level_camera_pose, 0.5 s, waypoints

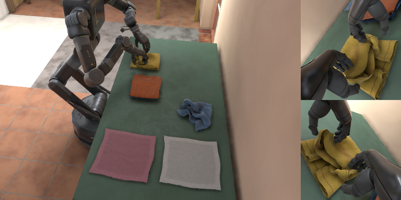R -54 1026 1481, 5 100 2, 90 -6 44, 47, tips 15 16 125, 21 77 125, 4 78 125, -13 78 121, -28 80 109. L -43 1026 1614, 4 100 -4, -76 5 64, 46, tips 15 -16 124, 21 -77 125, 4 -78 125, -12 -78 121, -28 -80 109. Base. Camera 1878, 1 68 73, 100 -2 0
R486757620505600502590494544047t500500500i500500500m500500500r500500500l500500500 L489756654504600496424505564046t500500500i500500500m500500500r500500500l500500500 B500500500

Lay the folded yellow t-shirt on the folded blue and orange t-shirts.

R494753622486599494590515542047i500501500 L495753652488599509423485562046i500499500
